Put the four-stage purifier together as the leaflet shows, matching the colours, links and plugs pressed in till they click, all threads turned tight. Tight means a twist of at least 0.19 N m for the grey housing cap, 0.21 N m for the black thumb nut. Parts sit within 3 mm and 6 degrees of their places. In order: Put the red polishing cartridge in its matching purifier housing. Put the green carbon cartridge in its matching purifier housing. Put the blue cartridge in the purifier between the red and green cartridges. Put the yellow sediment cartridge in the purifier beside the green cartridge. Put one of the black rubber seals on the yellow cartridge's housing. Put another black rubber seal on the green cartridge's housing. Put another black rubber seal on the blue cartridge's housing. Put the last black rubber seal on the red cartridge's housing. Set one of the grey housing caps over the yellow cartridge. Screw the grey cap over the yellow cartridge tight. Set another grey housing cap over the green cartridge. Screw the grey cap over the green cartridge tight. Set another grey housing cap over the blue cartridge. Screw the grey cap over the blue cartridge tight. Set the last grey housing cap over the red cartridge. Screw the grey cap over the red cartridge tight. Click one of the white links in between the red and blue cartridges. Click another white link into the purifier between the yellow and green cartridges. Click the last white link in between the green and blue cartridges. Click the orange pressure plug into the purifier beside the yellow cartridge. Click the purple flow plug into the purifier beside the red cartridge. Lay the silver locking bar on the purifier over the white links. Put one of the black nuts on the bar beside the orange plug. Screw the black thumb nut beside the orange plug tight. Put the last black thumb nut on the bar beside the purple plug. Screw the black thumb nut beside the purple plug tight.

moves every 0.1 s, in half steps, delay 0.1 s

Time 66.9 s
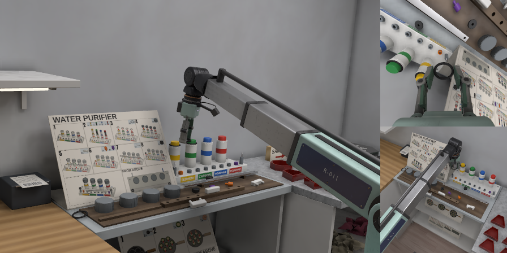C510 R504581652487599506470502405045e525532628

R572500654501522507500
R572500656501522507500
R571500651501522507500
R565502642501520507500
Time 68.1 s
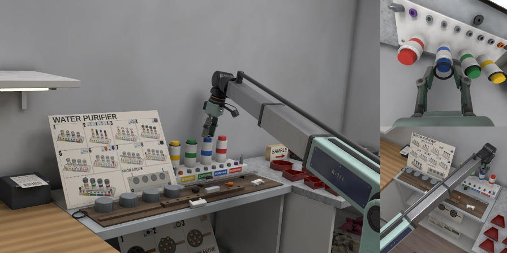C510 R525586695482598510450500413045e544535667

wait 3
R501506498
R502512496
R502516496
R499514497
R497508501
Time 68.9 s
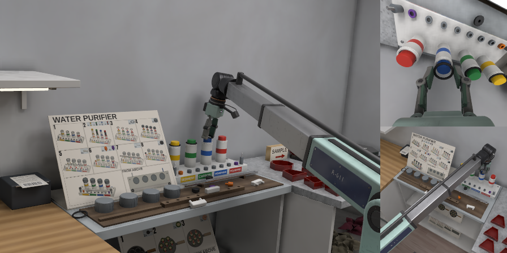C510 R525587695482598510450500413045e544537666

R495504502
R497502503497500497500
R497502503495500491500
R497502501490500483500
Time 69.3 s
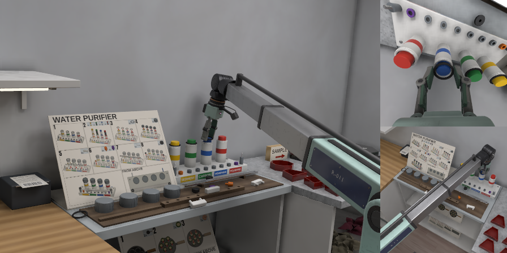C510 R524588695483598510450500413045e543537667

R497504501486500477500
R497506501485500474500
R499510502486500477500
R500512500
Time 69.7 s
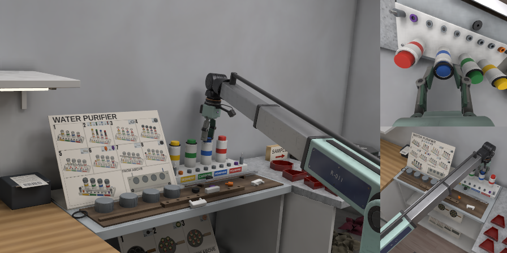C510 R524589695495600503450500413045e536537672

R501512498
R501508498499500497500
hold
hold
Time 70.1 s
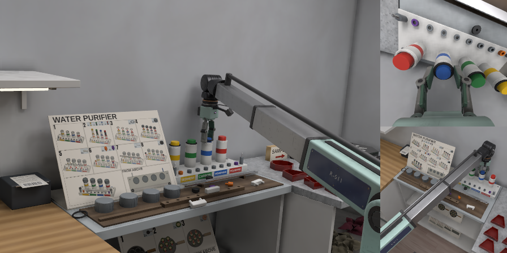C510 R524591695500600500450500413045e534539673

hold
R500500500500500500507
hold
hold
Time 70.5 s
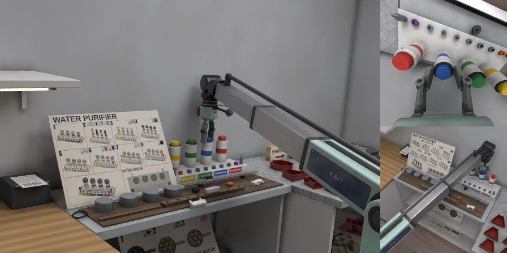C510 R524591695500600500450500413053e534539673

hold
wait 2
R499480497
R497464488500498500500
R486462457501492498500
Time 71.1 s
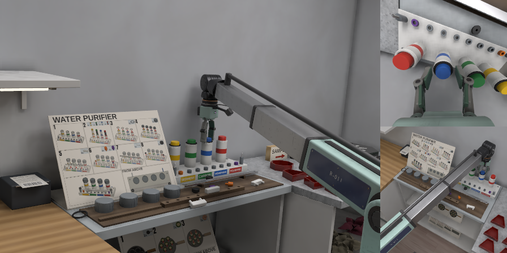C510 R524588695500600500450500413053e534536672

R474478419499484497500
R462496381499478497500
R453508357500474496500
R450512345500470496500
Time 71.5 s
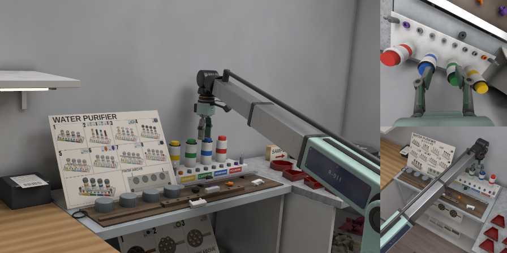C510 R518586678501600500460500409053e529535657

R448514340500470496500
R445516341497470497500
R443518342497470497500
R435520345497468497500
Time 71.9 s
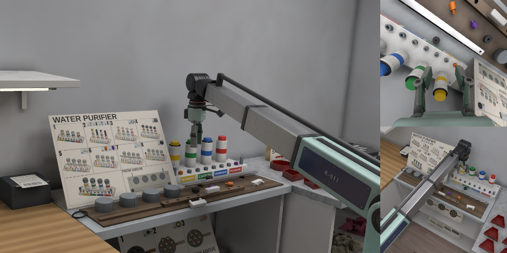C510 R509589652504600500476501403053e520537631

R429520349500468496500
R421522352500466496500
R415524356500466496500
R408526362499466497500
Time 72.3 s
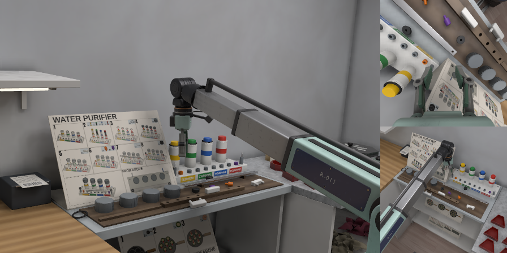C510 R497592627506600501495501400053e509541608

R402528365499466497500
R395530371501466498500
R391530376502466496500
R386532381502466496500
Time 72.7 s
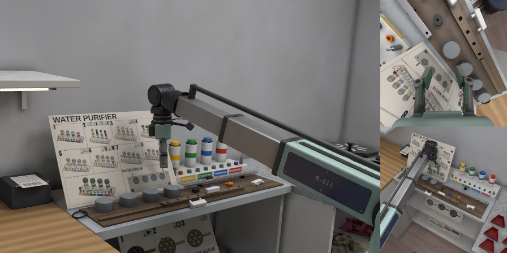C510 R480597605508600503515502401053e494545587

R384532382502466496500
R384532382500466496500
R384532382500464496500
R384532382500464496500
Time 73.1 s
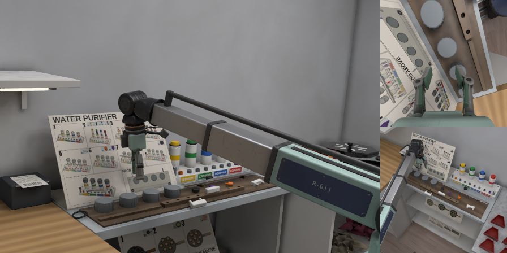C510 R460602585510599505534502406053e475550569

R384532382502464496500
R384532382502466496500
R385534384500466496500
R390532391500468496500
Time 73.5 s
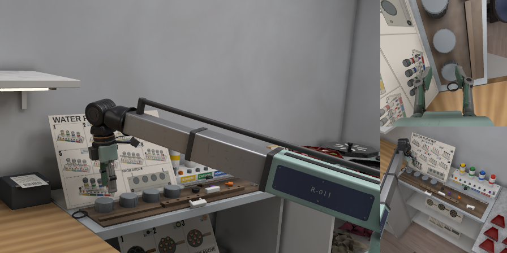C510 R441608566511599509553501415053e457555550

R403532403500472496500
R430534430499480497500
R459538458499488497500
R482528481
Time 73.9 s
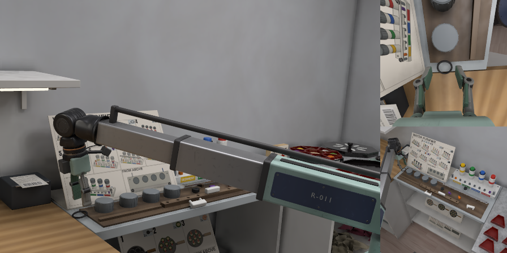C510 R428614553513599510563500423053e444560538

hold
hold
hold
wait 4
R504516502
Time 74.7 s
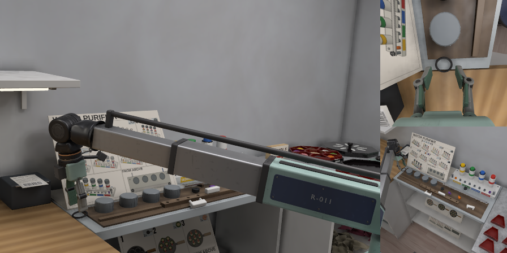C510 R427615552513599510564499423053e443562538

R505530502502500501500
R507538505
R505534504
R503522503
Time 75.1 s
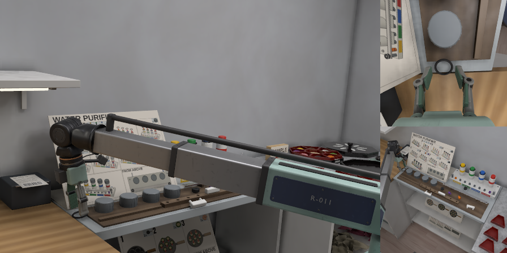C510 R428620552513599511564500423053e444566538

hold
hold
hold
R500500500500500500467
hold
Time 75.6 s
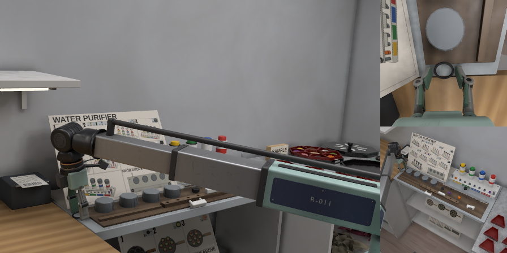C510 R428622553512599511564500423053e444567538

hold
R500502500
hold
hold
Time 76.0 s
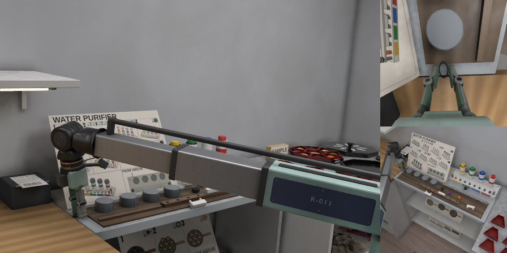C510 R428621552512599511564500423022e444567538

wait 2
R501486503
R507466510500502500500
R525444533499506502500
R545430561501514503500
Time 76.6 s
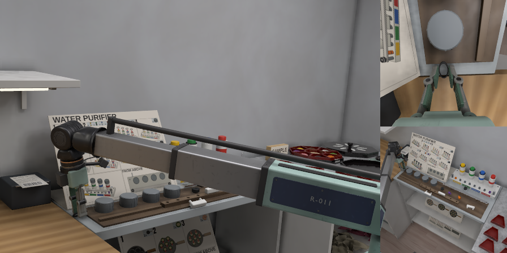C510 R429618553512599511564500423022e446563539

R563426586500520504500
R572420601500522504500
R577416608500524504500
R580416611500524504500
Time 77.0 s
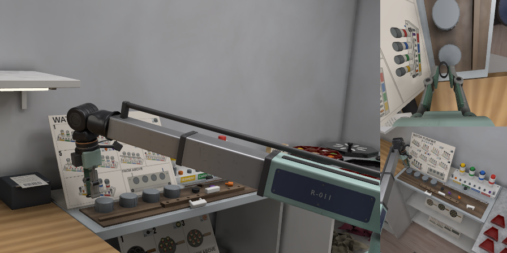C510 R437607565511599510556502418022e453555549

R582418612500524504500
R582424612500526504500
R584436617500526504500
R587450621500528504500
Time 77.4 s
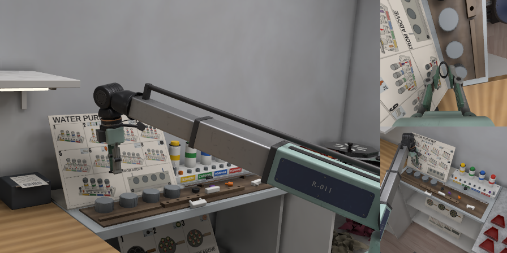C510 R450594583510599508544503410022e466542566

R591468627500528504500
R593480628500528504500
R594490630501528503500
R594494630501530503500
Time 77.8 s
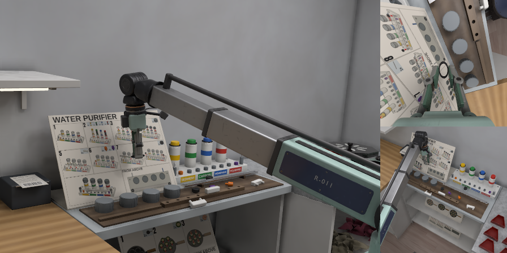C510 R467587607508600506527504404022e483536590

R594498630500530504500
R594498630500528504500
R594498630500528504500
R594496630500528504500
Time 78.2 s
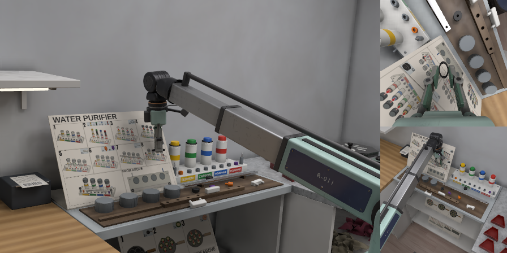C510 R483586628506600505511504401022e498535611

R594496630500530504500
R594496630500530504500
R592496630501530503500
R594496630499528502500
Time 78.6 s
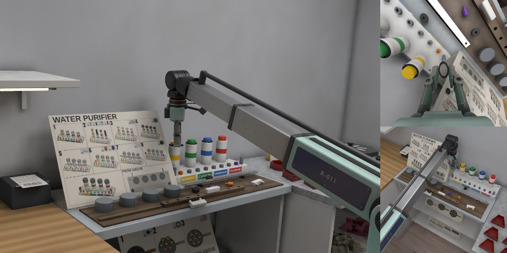C510 R498585650504600504494504400022e512534631

R594496629498528504500
R594496630498528504500
R594498630498530504500
R594498630499530502500
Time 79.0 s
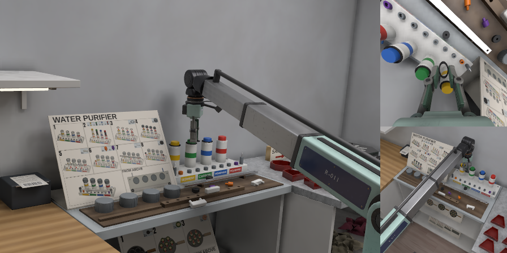C510 R514585672503600502477502403022e526533652

R594498630499530502500
R593496628498528504500
R590496624498528504500
R583498615499526502500
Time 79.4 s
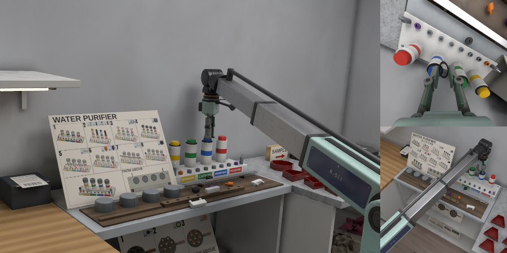C510 R529584693501600500461501408022e540533673

R566498590499520502500
R546498564499514502500
R526498535
hold
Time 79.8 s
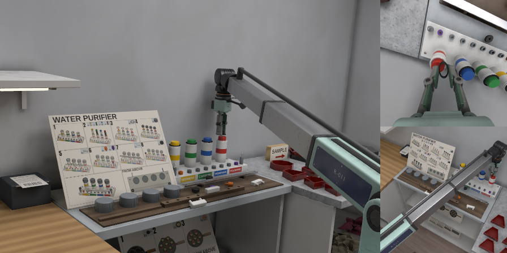C510 R540584708500600499451499413022e548532686

hold
hold
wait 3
R500508500501500498500
R499514497
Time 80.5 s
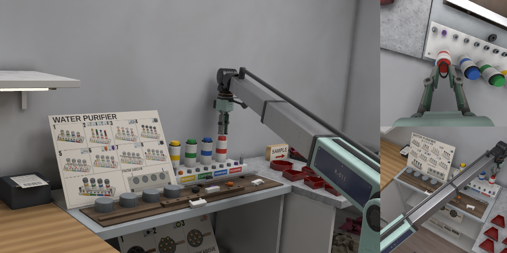C510 R540584709500600500450499413022e549532686

R499516497
R498512499
R500506500
hold
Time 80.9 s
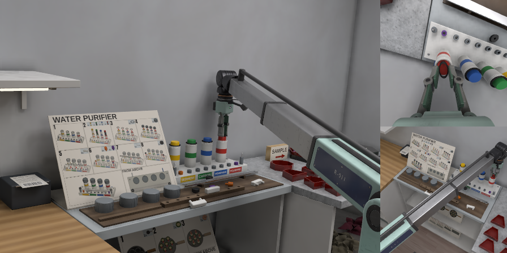C510 R540586709500600500450500413022e548534686

hold
hold
R500500500500502500530
hold
hold
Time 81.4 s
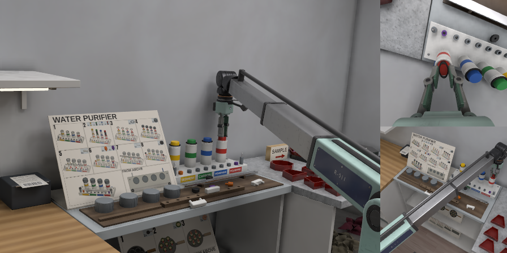C510 R540586709500600500450500413030e548534686

hold
hold
hold
hold
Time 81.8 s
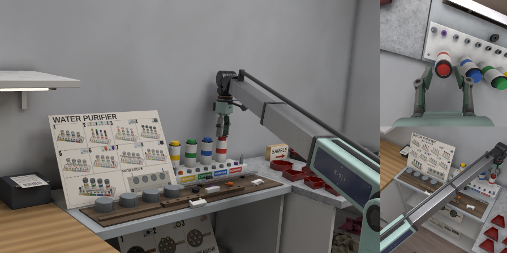C510 R540586709500600500449500414052e548534686

hold
hold
hold
hold
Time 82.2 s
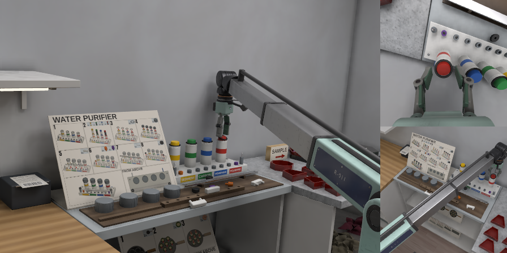C510 R540586709500600500449500414052e548534686

hold
hold
hold
hold
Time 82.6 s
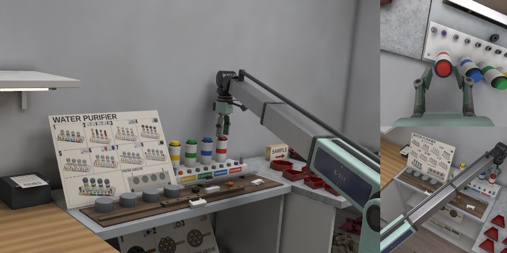C510 R540586709500600500449500414052e548534686

R500492500500504500500
R500484500500512500500
R500484500500540500500
R500490500500572500500
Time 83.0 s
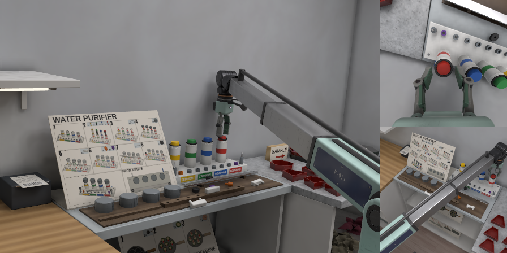C510 R540585709500600500446500416052e548533686

R500498500500600500500
R500500500502616501500
R500500500502622501500
R497500501500624500500
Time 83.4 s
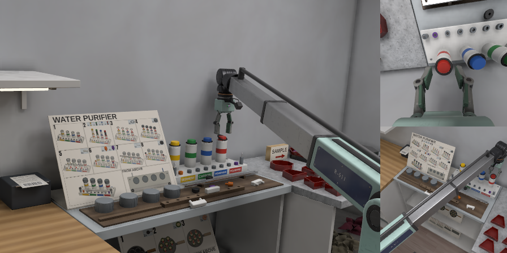C510 R540584709500600500410500457052e548532686

R497500501500620500500
R497500501500612500500
R500500500500588500500
R500500500500562500500
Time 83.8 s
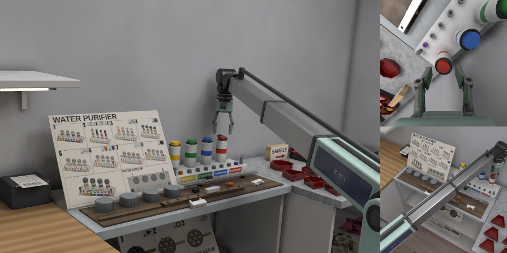C510 R540584709500600500403500523052e548532686

R500500500500534500500
hold
hold
hold
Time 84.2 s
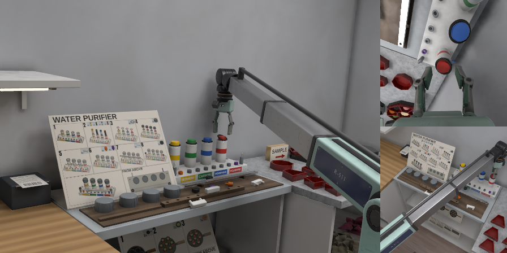C510 R540584709501600500409500542052e548532686

hold
R500500500500500500483
hold
hold
hold
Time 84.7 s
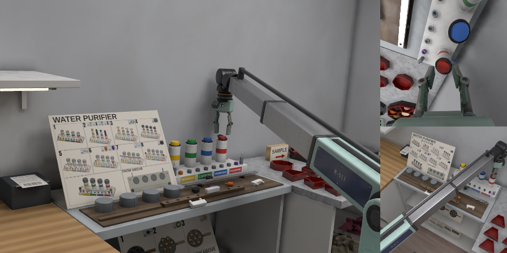C510 R540584709501600500409500542035e548532686

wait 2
R500508500
R500514500499500502500
R500520500
R500520500
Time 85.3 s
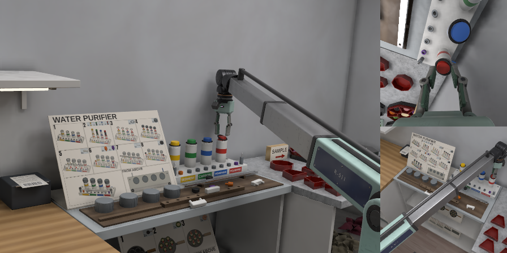C510 R540586709500600500409500542035e548534686

R500520500
R500518500
hold
hold
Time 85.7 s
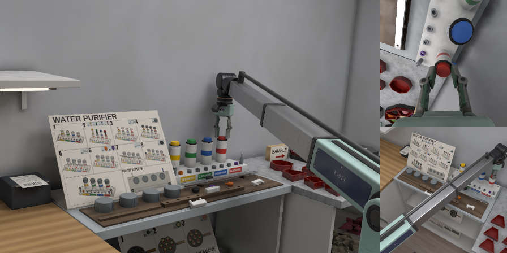C510 R540589709500600500409500542035e548537686

R500502500
hold
hold
R500498500500500500515
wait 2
R500498500
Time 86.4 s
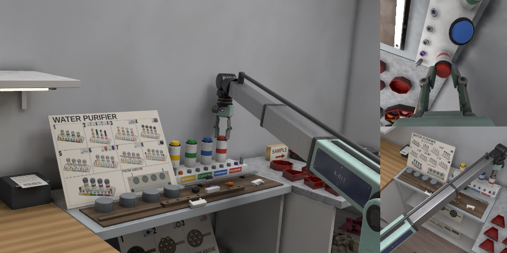C510 R540589709500600500409500542043e548537686

hold
hold
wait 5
R501480498
R497464492500498500500
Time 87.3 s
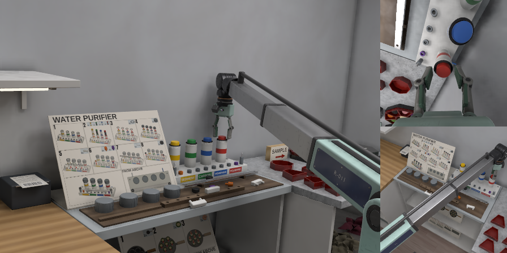C510 R540589709500600500409500542050e548536686

R486460468500486500500
R470474434500474500500
R453492399500458500500
R440504371500448500500
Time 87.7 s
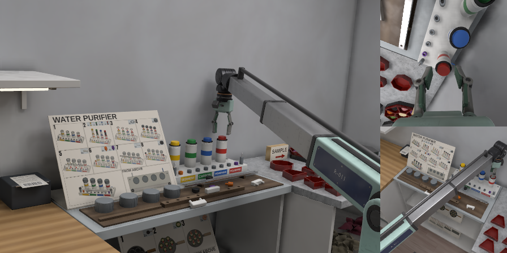C510 R537583703500600500406500534050e545532678

R436510356500442500500
R432512350500438500520
R432510350500438500500
R430510350500438500500
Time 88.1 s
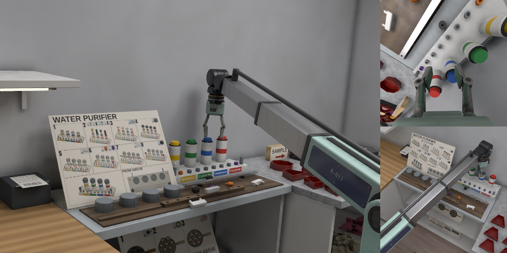C510 R527585679500600500400500501050e536534654

R430510350500438500500
R431510348500438500500
R433512349500438500500
R432516350500440500500
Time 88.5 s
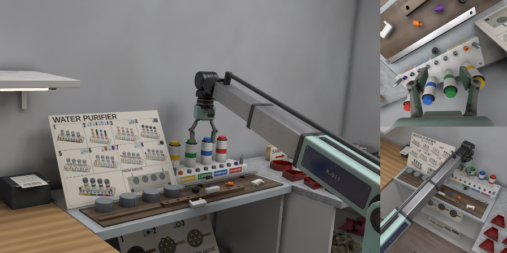C510 R515586654500600501406500466070e526536630

R433528353498440499500
R433544357498442499500
R437566364498444499500
R442582372499448502500
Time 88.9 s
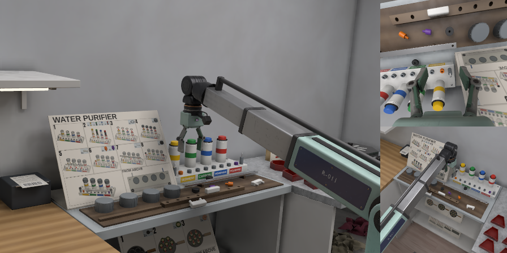C510 R504592630500600500423501436070e517542608

R446590383499452502500
R452588394499458502500
R462568418500466500500
R475548443500476500500
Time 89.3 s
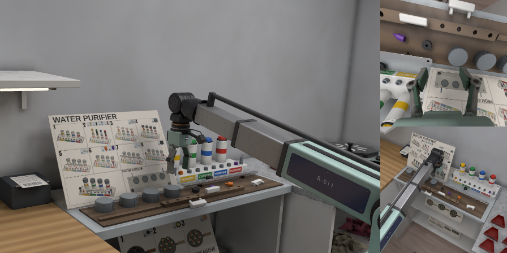C510 R495606611500600500443500418070e511554591

R485526469
hold
hold
hold
